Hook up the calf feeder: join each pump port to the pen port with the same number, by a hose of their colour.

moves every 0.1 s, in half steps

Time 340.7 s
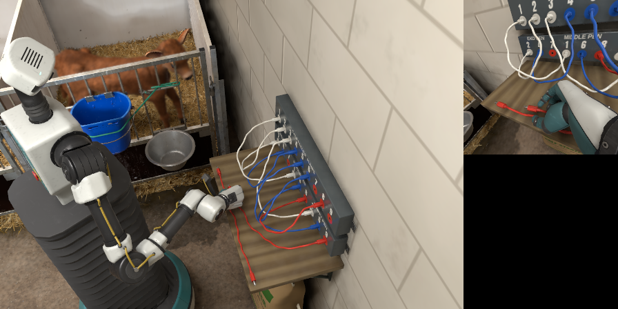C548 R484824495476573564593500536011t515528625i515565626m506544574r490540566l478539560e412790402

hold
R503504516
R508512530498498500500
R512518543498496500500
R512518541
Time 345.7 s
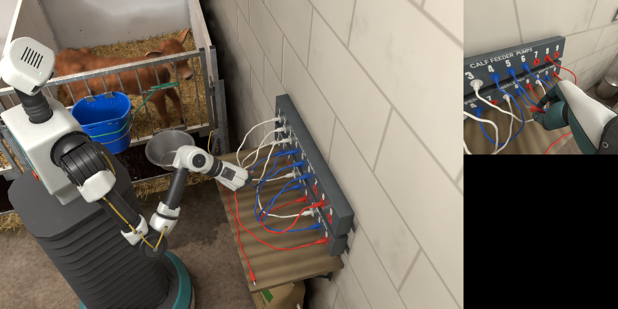C548 R504781476533580549581503441001t518536624i516559626m507545562r490543556l478542551e423794424

R566474433500538502500t502515495i502485495
R570476432502538502500i502484494
R572478430502538502500t501514495
R572478428504538502500
R572480428506536504500
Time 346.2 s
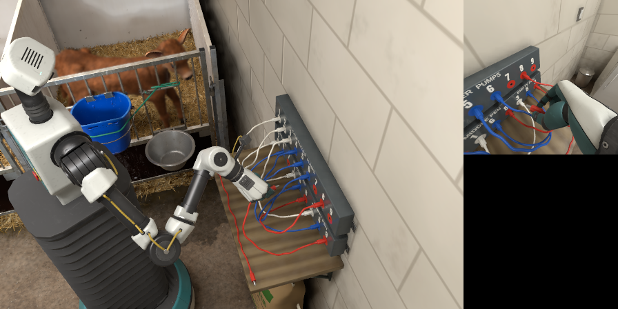C548 R523776457546580538557507418002t519536624i516560626m507545562r490543556l478542551e438780411

R572480426510534505500
R572480426510530503500t500515495
R570482426510530501500t500517494i503482493
R572488426510528501500t500520493i504479492
R574504432508526500500t501523491i505476490
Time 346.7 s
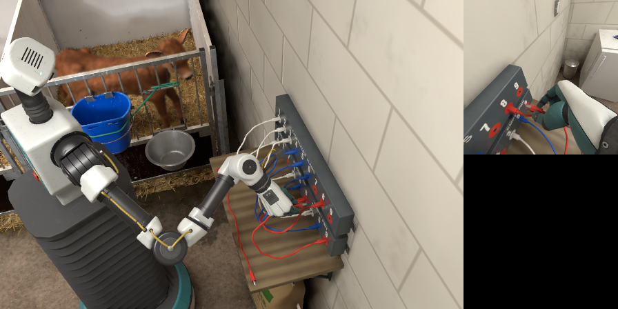C548 R540773440553578533536515408002t518536624i516560626m507545562r490543556l478542551e447765403

R571518440504522498500t502526489i505473488
R556538467t502529487i506470485
R539546490500504500500t502531485i507467483
R522542505
R510526507t501528487i506470485
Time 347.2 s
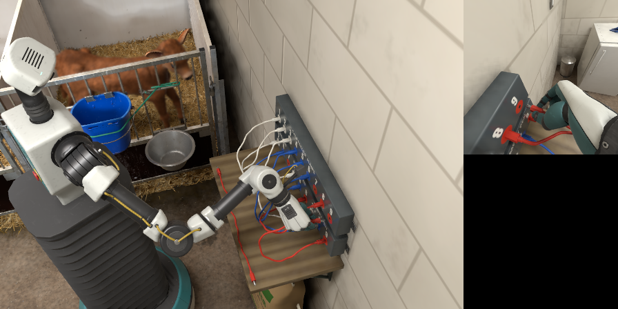C548 R554782432555578530526518405001t518537624i516559626m507545562r490543556l478542551e450769412

R502512506t500520492i504477490
Rt499513495i503484494
R498496502498500500500i501483493
hold
Rt501515495i501484494
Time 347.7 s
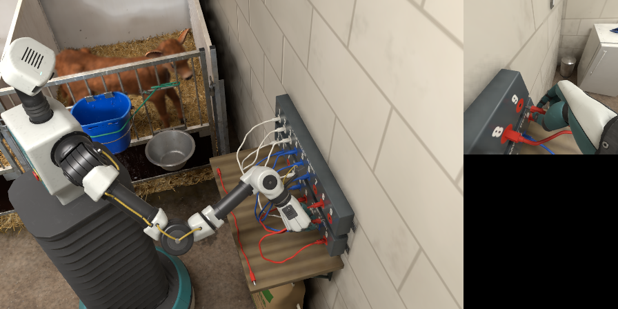C548 R554783432556578529526517405002t517535624i516559625m507545562r490543556l478542551e450770414

hold
hold
hold
R496496500
R496496498
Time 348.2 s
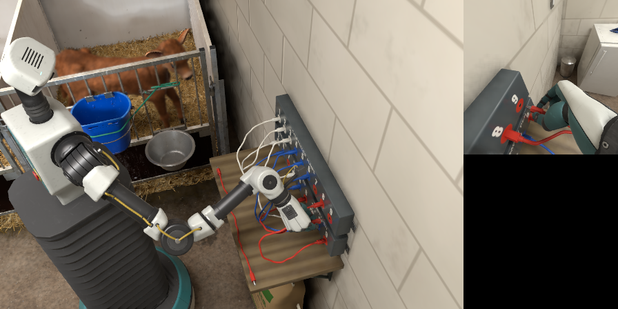C548 R554783432556578529526517405002t517535624i516559625m507545562r490543556l478542551e450770414

hold
hold
hold
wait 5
R508496502500496498500
R518496505500490498500
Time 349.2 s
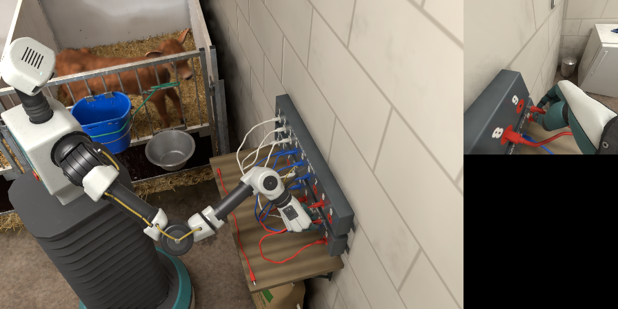C548 R555783432556578530527517405002t517535624i516559625m507545562r490543556l478542551e450770414

R522496505
R518496505500496500500
R514496507
R512496507
R510496507
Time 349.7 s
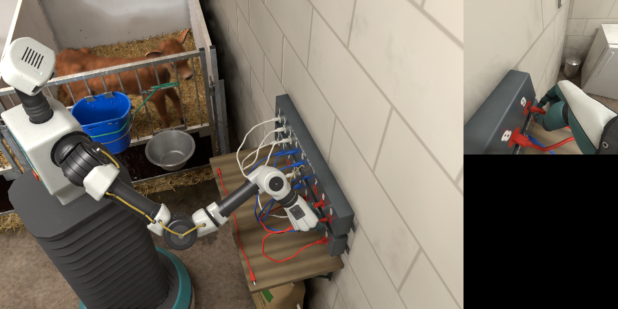C548 R560783433554578532531517406002t515535624i516559625m507545562r490543556l478542551e452770419

R512494509t503519493i503481493
R511496511t504522492i504478491
R513498513t505525490i505475489
Rt505528488i505472487
Rt505530486i506469484
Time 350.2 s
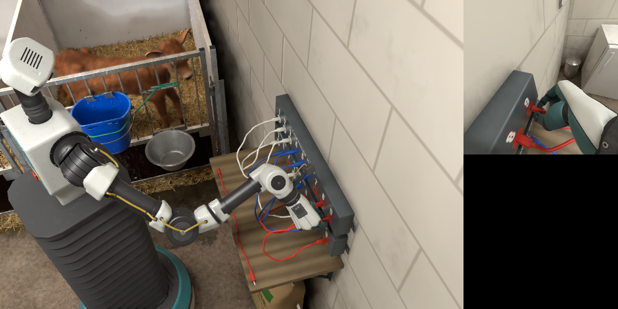C548 R561783434554578532530517406001t515536624i516560626m507545562r490543556l478542551e453770423

Rt506531485i507467483
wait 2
Rt506529486i507469484
R504496506t503515495i503484494
R502496504t500499500i500501500
Rt500497500i500502500
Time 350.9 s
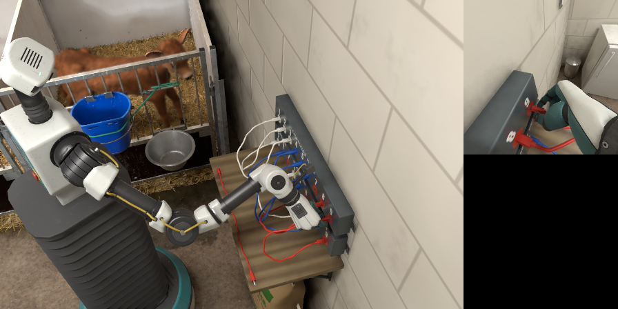C548 R561783434555578532531517406003t515535624i515562626m507545562r490543556l478542551e453770422

R500498502t500496500i499503500
R488500497502504496500i500502500
R474502491503508490500
R467502488503510488500t500498500i500500499m500500502r500499502l500499501
R467502488503508488500
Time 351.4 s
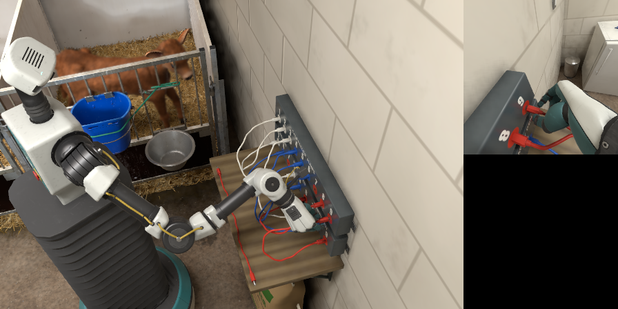C548 R558784433561573530527517405008t515531624i515564625m507545563r490542557l478541551e450771417

R478500493l500499501
Rm500500502r500500502l501500501
R498496502m500498505r501497504l501499505
Rt500503501i500497501m499499510r500498508l501498508
hold
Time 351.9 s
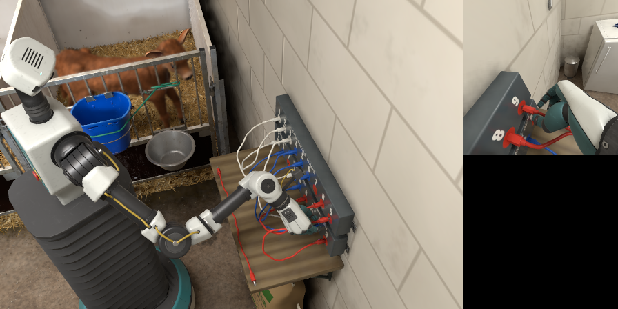C548 R556784432562572530526517405006t515532624i515563626m506543572r490540564l478539558e448772412

Rt500504500i501495500
Rt500504499i501496499m500500501
Rt501510496i502490496m500500498r500501498l501501498
R502496502t502518493i503483493m500500497r500500497
R504496504t502518493i503484493m500500497r500500497l501500497
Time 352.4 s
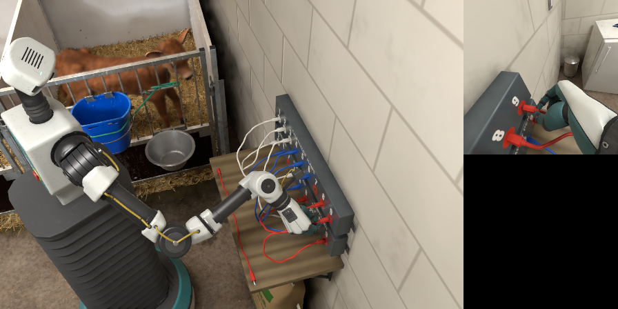C548 R556785432562572530526517405000t515537623i517556624m506544572r490540564l479540558e448772413

R506494506t502520492i503481492m500500497r500500497l501500497
R508492508m500500497r500500497
R511492511m500500497r500500497l500500498
R513492515t503520492m500500497r500501497l500500498
R515494517m500500497l500500498
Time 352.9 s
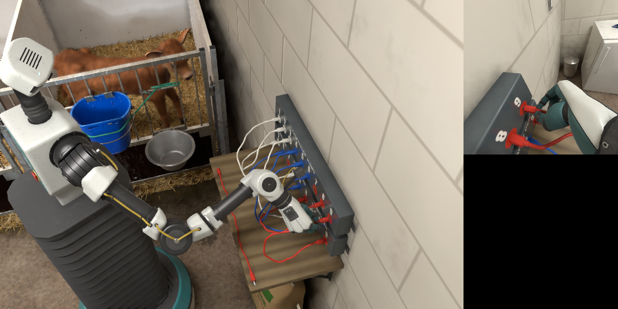C548 R557783432562573529526517405000t513539623i516556624m506544567r490541559l479540554e449772416

R519496517i504480491m500500497r500501497l500501498
R521498517
R523498519m500500497r500501498l500501498
R525498521
R525498521
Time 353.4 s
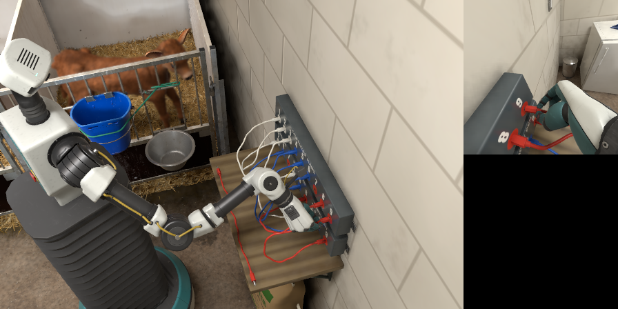C548 R558783432562573528524516404000t511540622i516557625m506544563r490542556l478541551e450772420

R525498521m500501499r499502499l500501499
hold
hold
R517498517
R513498517
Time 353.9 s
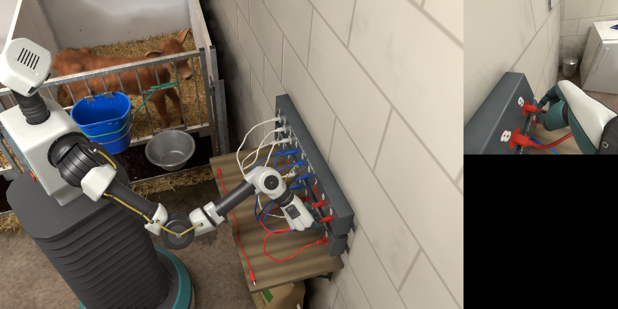C548 R558784433562573528524516404000t511540622i516557624m506545563r489543555l478542550e451772422

R515498519
R517498521
R519498523
R521498521
R523498521
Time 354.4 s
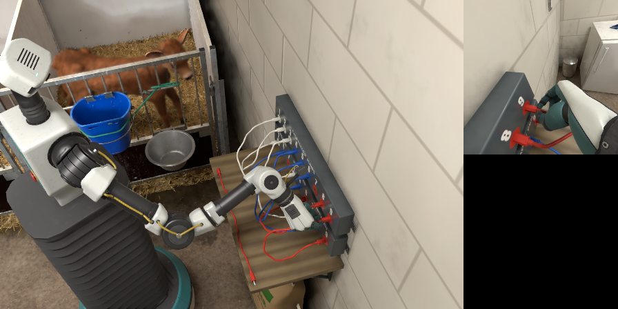C548 R558784433562573528524516404000t511540622i516557624m506545563r489543555l478542550e451773422

hold
hold
R515498515t506518493
R509496511t505512496i503485494m500500502r500499502l500499501
R504496504t504499500i500498499m500499506r501498506l501498505
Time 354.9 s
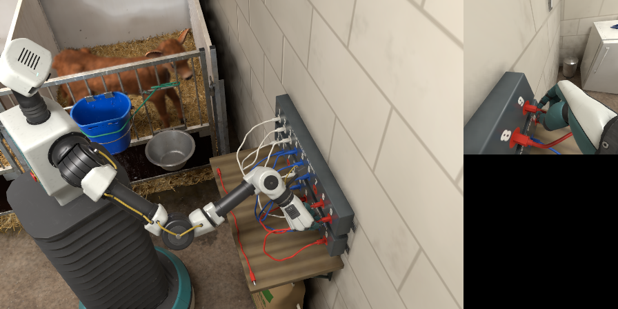C548 R558784433562573528525516404000t512539622i516558624m506545564r490543557l478541551e451773421

R498492500t503490502i499506501m500497508r500499506l501498508
R488476495502498498500t503489502i499507501m500499508r500498508
R478460491t502490502i499508501
R467454488496496502500t501496500m500500502l500500502
R460458490492492504500t500499500i500501500m500500502
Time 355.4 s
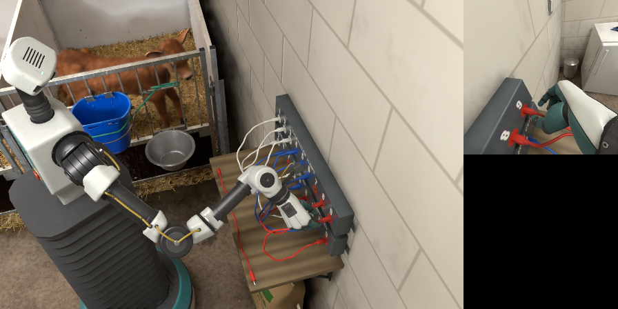C548 R554777431562573529527515405012t516528624i515566625m506543573r490540566l478539559e449769411

R454462492484486507500t500501500i500499500
R452464493477482511500l501500500
R452470495471480515500
R454474496469482516500
R458480496467482516500
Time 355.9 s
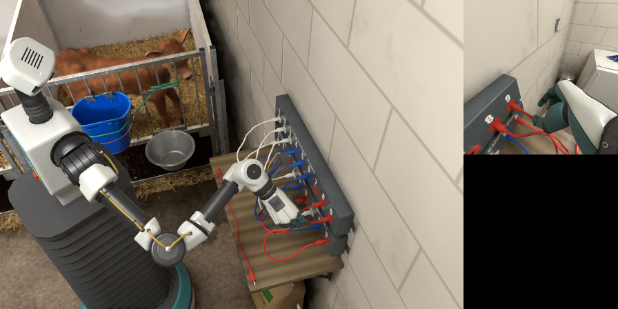C548 R542771429550584520540498408011t515529625i515565625m506543574r490540566l479539559e447760398

R460488496467482516500
R460500494467484518500
R462510494467484520500
R462518494469484520500
R464524494469484520500
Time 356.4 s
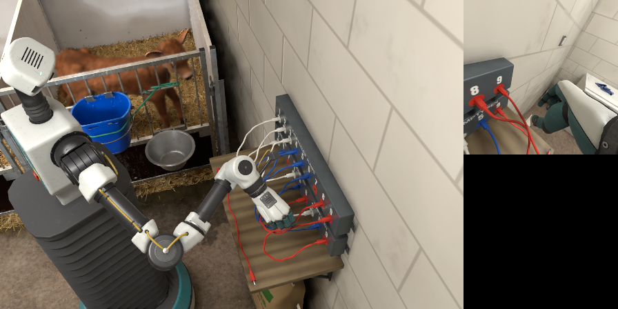C548 R533773427535594503553483417011t515529625i515565625m506543574r490540566l479539559e446758395

R464526492469484518500
R464530494469484518500
R464530494469482518500
R466532494471480519500
R466534494471478519500
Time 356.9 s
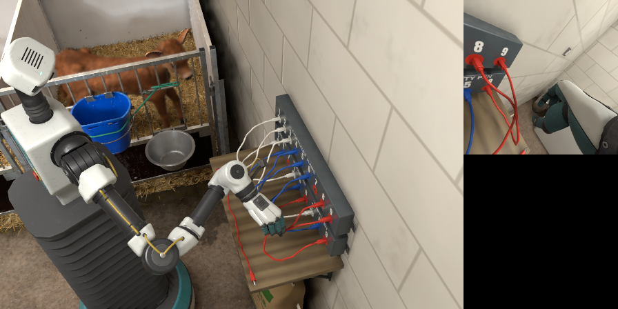C548 R523782423520596479570472435011t515529625i515565625m506543574r490540566l479539559e441763394

R466536494471478517500
R466538494471478517500
R468538494471478517500
R468540494473476517500
R468542494475474517500
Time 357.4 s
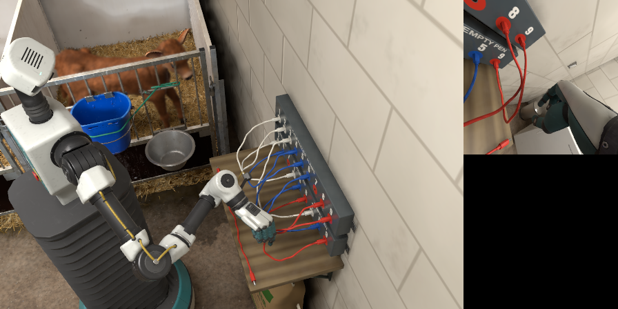C548 R515792420512591459586470458011t515529625i515565625m506543574r490540566l479539559e435768392

R466542494475474517500
R466542494475474517500
R466544494475472517500
R468544494477472517500
R468544494477472517500
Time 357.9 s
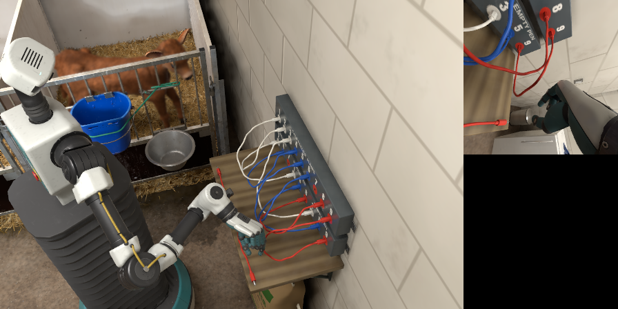C548 R507803417511582444596477486011t515529625i515565625m506543574r490540566l479539559e426769387

R468544494479472517500
R466546494479470517500
R468546494481470519500
R470548492481470519500
R478550491483472519500
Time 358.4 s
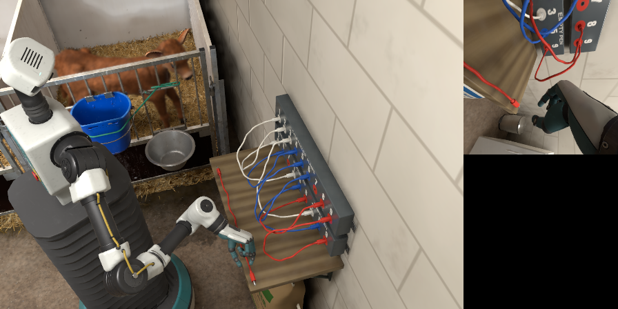C548 R499815414515573433599493514011t515529625i515565625m506543574r490540566l479539559e418770382

R500546494485476515500
R524534499489482509500
R532520506496490504500
R528508507
R516500507500498500500
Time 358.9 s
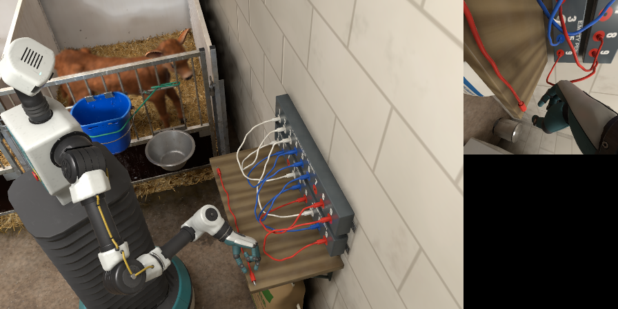C548 R504822414518570430597500525011t515529625i515565625m506543574r490540566l479539559e415775386

hold
hold
hold
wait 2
R502498504
hold
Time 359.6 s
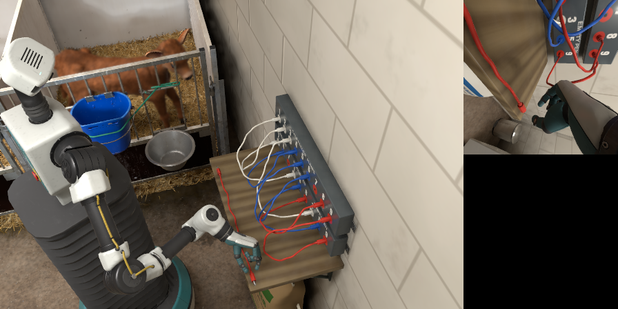C548 R504822414518570431597500525011t515529625i515565625m506543574r490540566l479539559e415776386

hold
hold
R500522502
R500544504498498500500
R500554504
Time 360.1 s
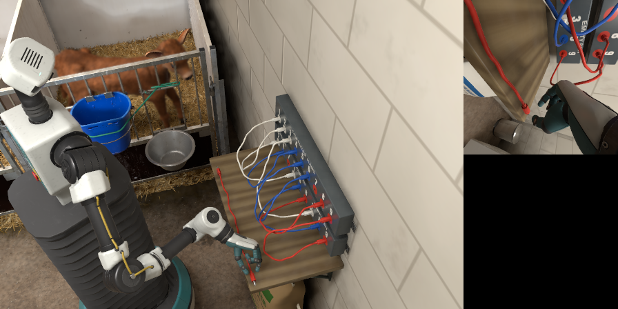C548 R505826414518569430597500526011t515529625i515565625m506543574r490540566l479539559e413780389

R500542504500498500500
R500532502
R500524502
R500512502
hold
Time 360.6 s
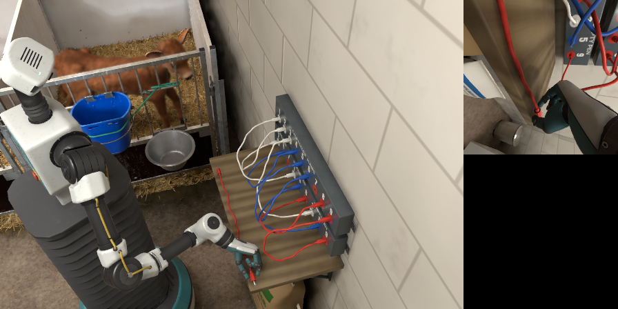C548 R505833414520569430596499527010t515528625i515565625m506543574r490540566l479539559e410785394

Ri501496500
hold
Ri501495500
Ri501494500
Ri501494500
Ri501492500
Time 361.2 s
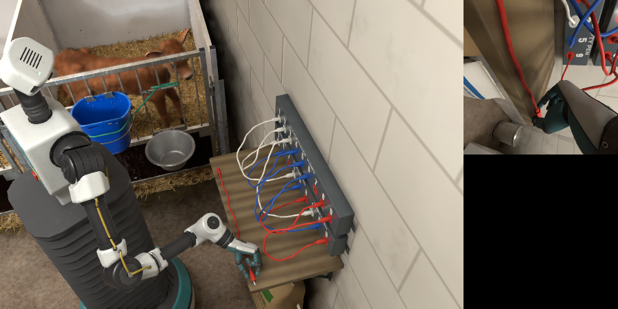C548 R505833415520569430596499527010t515527625i515562627m506543574r490540566l479539559e410785394

Ri501491499
Ri502489499
Rt501514496i503482494m500500499r500500499l500500499
R496510500500500504500t502526491i505471487m500500497r500500497l500500497
Rt504536485i508464480
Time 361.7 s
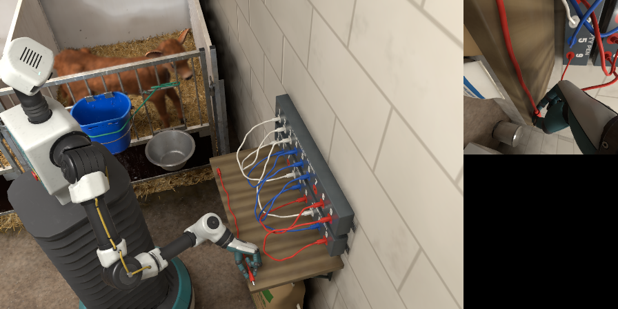C548 R505833415520569430596499527005t515528624i516553625m506543572r490540564l479539557e410785394

Rm500500497r500500497l501500497
Rt504535485m500500497r500500497
R498508500i506471483m500500497l501501498
Rm500500497r500500497l500501498
hold
Ri506470483m500500497r500501497l500500498
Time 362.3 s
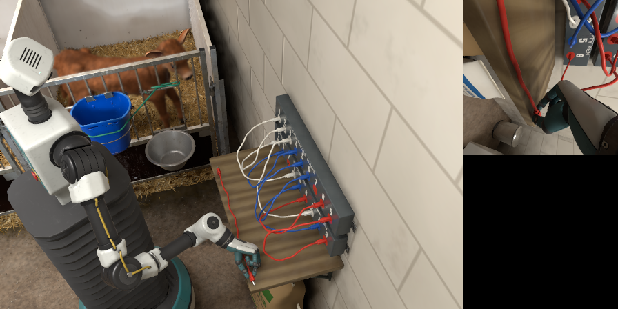C548 R505833415520569430596499527003t515530624i517553625m506543567r490540559l479540554e410785394

R498506500
R498490502m500500497r500501498l500501498
R500468508
R501432516t504531488i506472485m500501498r500501499
R499406524t503523492i504479490m500501498r500501499l500501499
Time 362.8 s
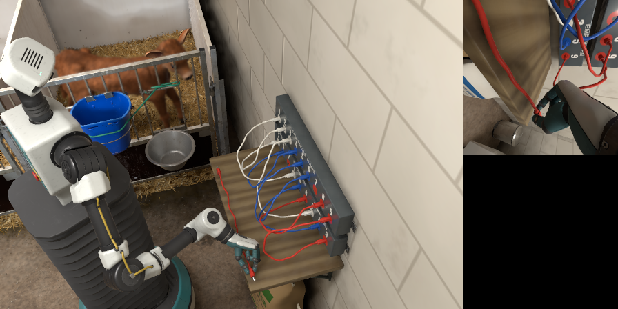C548 R505825416519569431596500527004t515530624i516553625m506544563r490541557l478542551e412782391

R498394532498502500500t502516496i502486494
R502390538496504500500m500501499r499501499
R506386542494504500500t502518494i503484493r499502499
R508386542494506500500t503517495i503485494
R514388543
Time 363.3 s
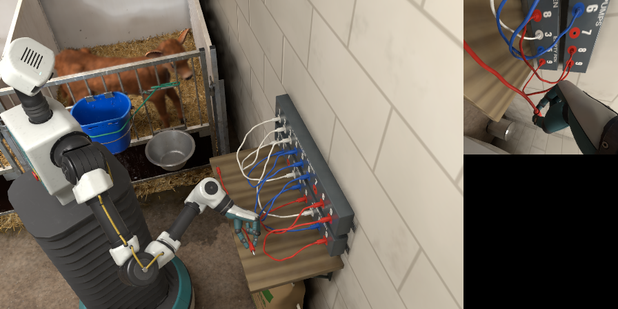C548 R506798425517567428597500524005t515530624i517554626m507545562r490543555l478542551e423778393

R520392543t503518495i503483493
R532396544502500500500t502516495i502485493
R544400546506496498500
R556408545508490498500
R564414545508484500500
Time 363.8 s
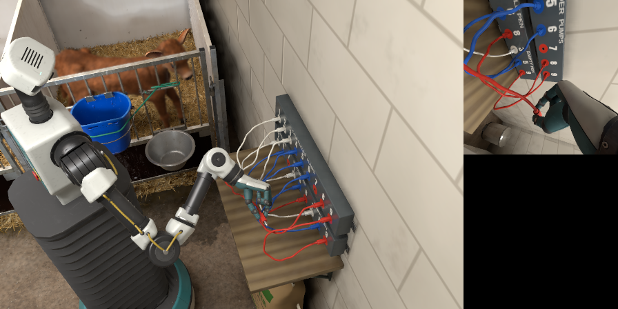C548 R517773436520570432596499528004t515530624i519554625m506545562r490543555l478542551e438780410

R566428541506476502500
R562440539504466502500t503517495i501483493
R552452533498460500500t504520493i502479491
R543462528496460500500t504524491i501476488
R535472526494460500500t505527490i503473486
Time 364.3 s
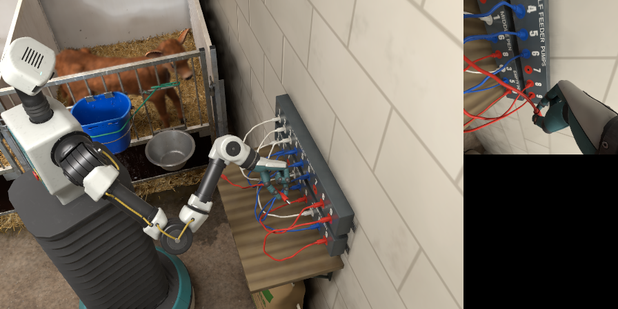C548 R531762444536571439586501552004t516531624i516554625m507545562r490543555l478542551e448773417

R531476526494460502500t505530488i506471485
R527480525494458502500t505533486i507468482
R525484525494458502500i507469482
R521494525494460502500
R519504527494460504500
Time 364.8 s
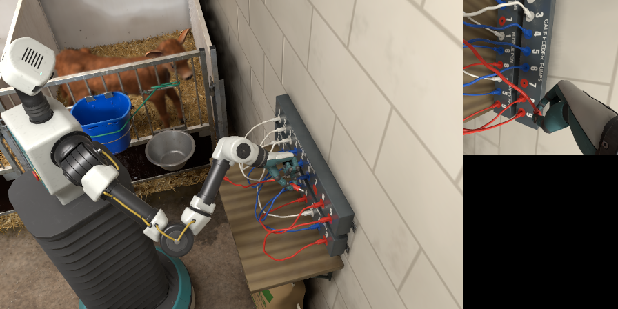C548 R539758451556568452560507580004t516531624i516554625m507545562r490543555l478542551e451766410

R515512527496460506500
R511520527496460508500
R505526524496460508500
R503530522494460508500
R503532520494460506500
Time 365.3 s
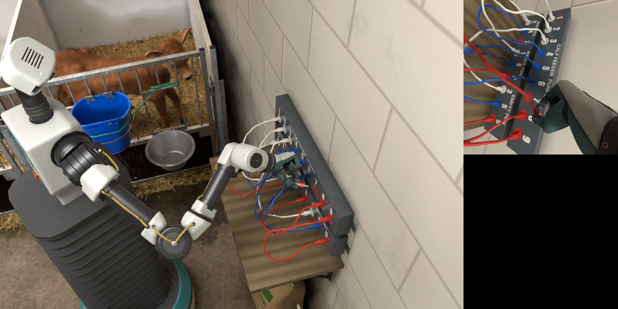C548 R542765457565570470528515595004t516531624i516554625m507545562r490543555l478542551e451761405

R503534518496460506500
R503536516498458506500
R503536514498458504500t504530488i506472485
R505538512498460504500t504533485i507469482
R505542510498462502500t504530488i506472485
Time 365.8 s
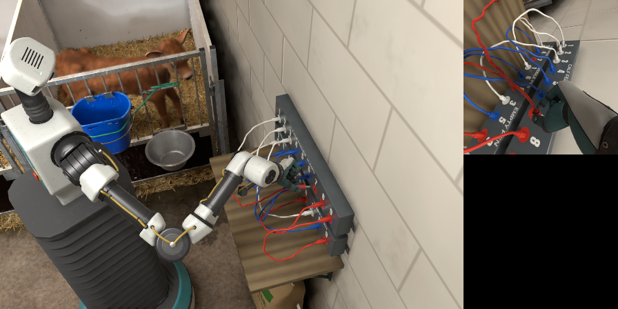C548 R544776462569572492493518598004t516531624i516554625m507545562r490543555l478542551e451759402

R508540504500466502500t503522492i504479490
R508536500500472502500t502515496i503485494
R506526496500480502500
R504518496500486502500
R502508496
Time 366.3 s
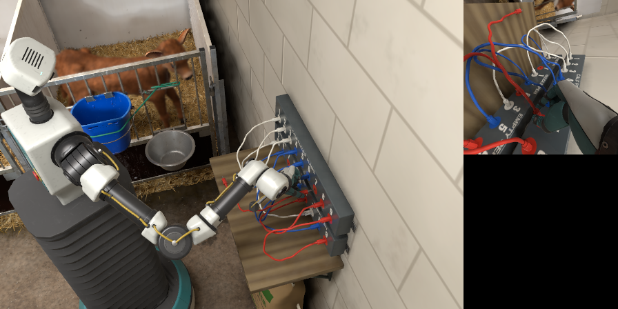C548 R546783462568573505475518595005t516530625i518554626m506545562r490543555l478542551e452760404

hold
hold
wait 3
R496494500
hold
R496496498
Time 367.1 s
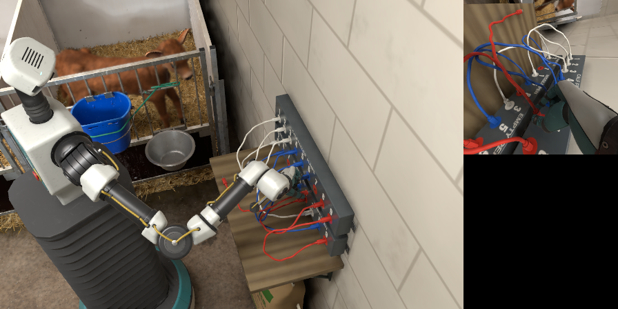C548 R546784461568573505474517595005t516530625i518554626m506545562r490543555l478542551e452759404

hold
R496496500
hold
R500496504500502500500
R507496510500504498500
R511496513500504498500
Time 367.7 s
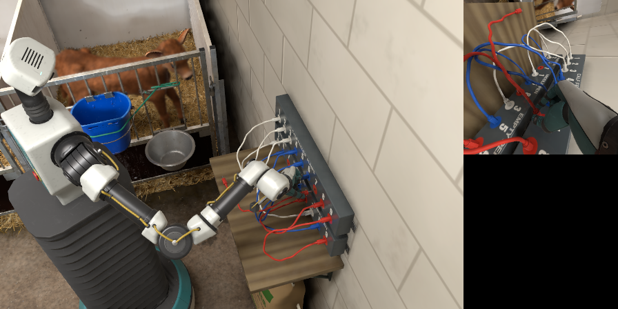C548 R547784462568573504475518595005t516530625i518554626m506545562r490543555l478542551e452760405

R513496511
R514496507500502500500
R512496507
R512496505t503516495
R510496505t503518494i502483493
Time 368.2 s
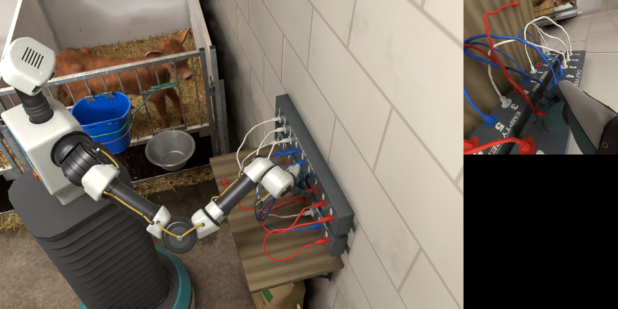C548 R550784464568573504476517596005t517530625i518554626m506545562r490543555l478542551e454763412

R512494503t502521493i502480491
R512496503t501524491i500476488
R512498505t501527490i500472485
Rt503529488i504470484
Rt503532486i506468482
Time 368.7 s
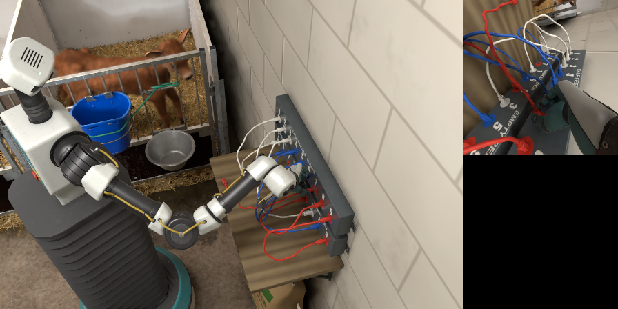C548 R552784464568573504476517596004t518531624i517554626m507545562r490543555l478542551e455763415

hold
Rt502532486
Ri506469482
hold
Rt501524491i504475488
R504496500t500509498i501491497
R502496500t500499500i500501500
Rt500497500i500503500
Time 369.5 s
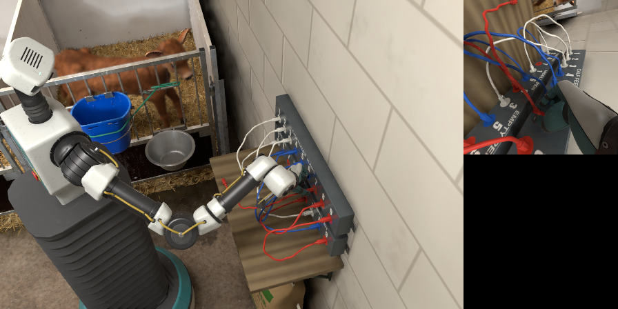C548 R552784464568573504476517596005t519530625i517556626m507545562r490543555l478542551e455763415

R500496500t500495500i500504500
R490498495500498500500t498496500i499507499m500499505r500498504l500498503
R476498491t497500500i498507499m500499504r501496505l501497505
R471498488500496500500t498503500i499504500m500500506r500499505l501497505
R471498488500496500500t498504500i499501500m500500503r500500503l501499504
